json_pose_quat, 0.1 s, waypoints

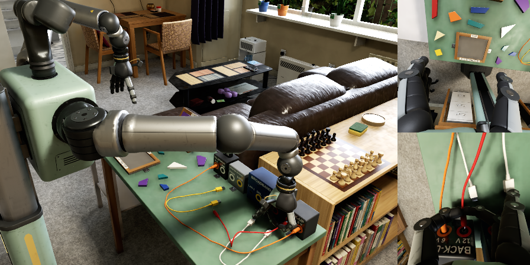R 549 -496 37, -14 -7 -99, 5 100 -7, 0, tips 0 -11 129, 23 86 142, 0 6 131, -23 78 145. L 414 254 300, 0 0 -100, 0 -100 0, 126, tips 0 76 145, 23 -74 147, 0 -74 147, -23 -74 147. Base. Camera -177 -974 857, 55 68 -49, 78 -63 0
{"right": {"position": [0.549, -0.496, 0.037], "rotation": [0.067, -0.029, -0.997, 0.035], "gripper": 0.000, "thumb": [0.000, -0.011, 0.129], "index": [0.023, 0.086, 0.142], "middle": [0.000, 0.006, 0.131], "ring": [-0.023, 0.078, 0.145]}, "left": {"position": [0.414, 0.254, 0.300], "rotation": [0.000, -1.000, 0.000, 0.001], "gripper": 0.126, "thumb": [0.000, 0.076, 0.145], "index": [0.023, -0.074, 0.147], "middle": [0.000, -0.074, 0.147], "ring": [-0.023, -0.074, 0.147]}, "base": [0.000, 0.000, 0.000]}

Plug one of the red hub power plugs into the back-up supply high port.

{"right": {"position": [0.550, -0.496, 0.038], "rotation": [0.064, -0.031, -0.997, 0.031], "thumb": [0.000, -0.002, 0.124], "index": [0.023, 0.088, 0.140], "middle": [0.000, -0.008, 0.122]}, "left": {"position": [0.414, 0.253, 0.300]}}
